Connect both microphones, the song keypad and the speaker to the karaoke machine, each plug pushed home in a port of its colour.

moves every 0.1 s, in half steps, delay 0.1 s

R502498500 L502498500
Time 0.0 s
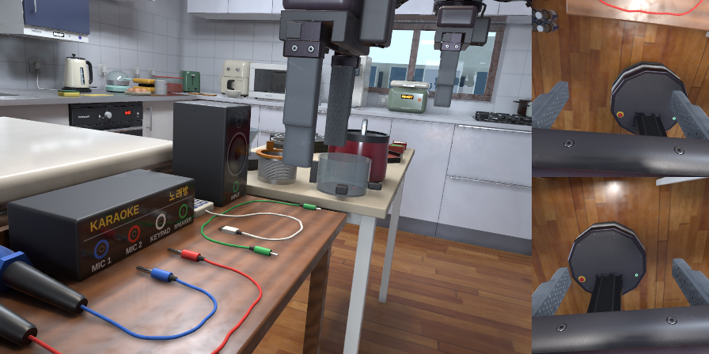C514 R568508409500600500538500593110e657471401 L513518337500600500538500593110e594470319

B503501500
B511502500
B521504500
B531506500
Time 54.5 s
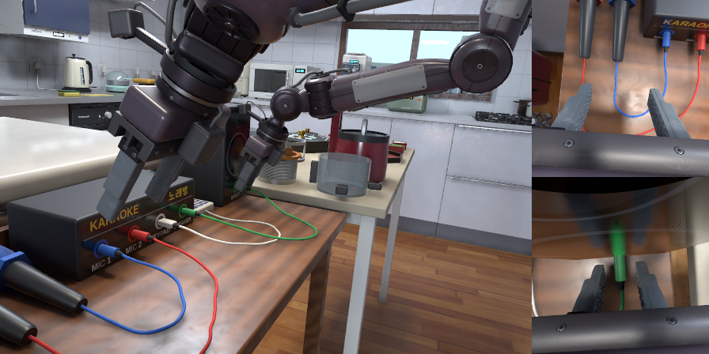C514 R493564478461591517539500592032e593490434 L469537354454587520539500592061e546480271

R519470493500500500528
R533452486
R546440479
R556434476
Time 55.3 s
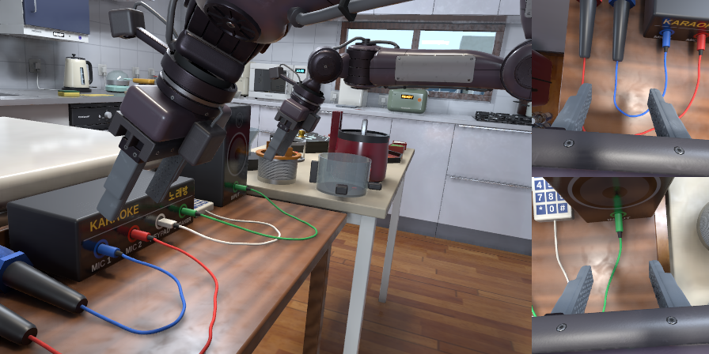C514 R510542471461590517539500592060e610492422 L469537354454587520539500592061e546480271

R529470488
R514484495
hold
R502500500
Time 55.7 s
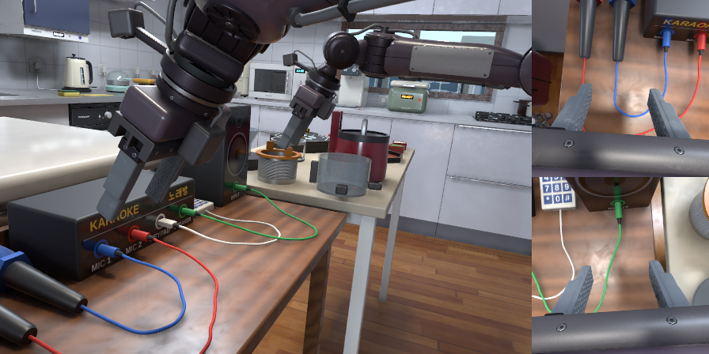C514 R516537468461591517539500592060e614492415 L469537354454587520539500592061e546480271

hold
hold
hold
hold
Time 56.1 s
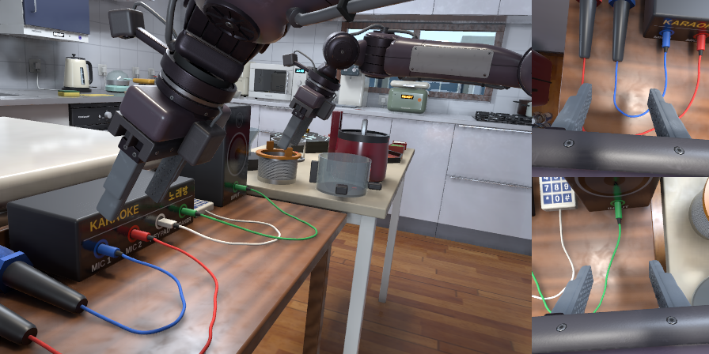C514 R516537468461591517539500592060e614492415 L469537354454587520539500592061e546480271

hold
hold
hold
hold
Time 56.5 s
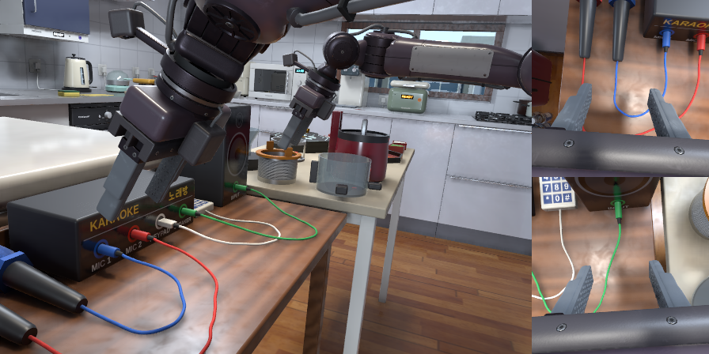C514 R516537468461591517539500592060e614492415 L469537354454587520539500592061e546480271

done
